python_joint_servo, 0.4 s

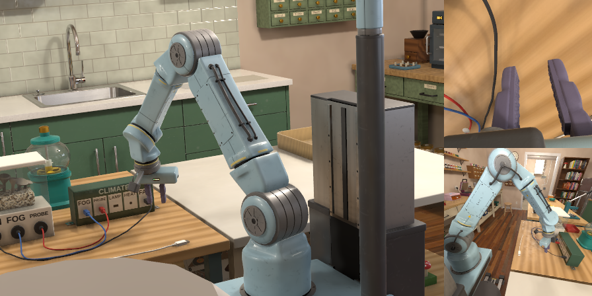R joints 73 29 -1 110 -26 39 51, 167 -492 79, -12 -19 -97, -85 53 0, 26. Torso joints 458. Camera 774 1333 653, -40 -89 -23, -90 42 -6
arm.servo_j([1.274, 0.508, -0.024, 1.916, -0.456, 0.674, 0.884])
arm.gripper.move(0.026)
torso.move(0.458)

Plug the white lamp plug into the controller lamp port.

arm.servo_j([1.035, 0.446, -0.196, 2.103, -0.435, 0.680, 1.451])
